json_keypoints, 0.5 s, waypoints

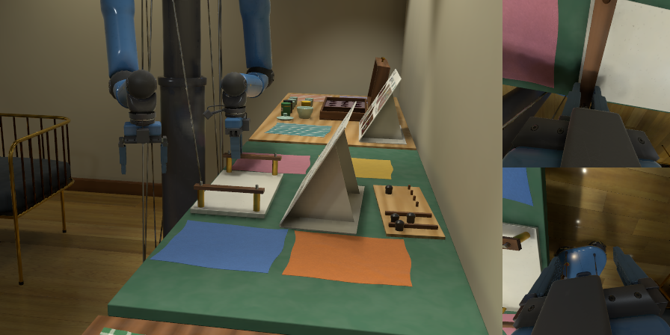R 527 -142 914, 0 0 -100, 0 -100 0, 94. L 240 150 878, -2 5 -100, 94 -34 -4, 23. Base. Camera 2116 -130 1338, -95 17 -26, 17 99 2
{"right": {"points": [527.1, -142.0, 1034.5, 527.1, -85.0, 914.4, 527.1, -199.0, 914.5]}, "left": {"points": [242.6, 143.8, 998.0, 260.0, 142.8, 877.4, 219.8, 157.4, 879.1]}, "base": [0.0, 0.0, 0.000]}

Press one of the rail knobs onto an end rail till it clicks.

{"right": {"points": [527.4, -141.3, 1034.7, 527.2, -84.3, 914.7, 527.2, -198.3, 914.7]}, "left": {"points": [242.5, 143.9, 997.8, 270.7, 139.3, 876.7, 208.7, 161.3, 879.3]}, "base": [0.5, -0.1, 0.000]}
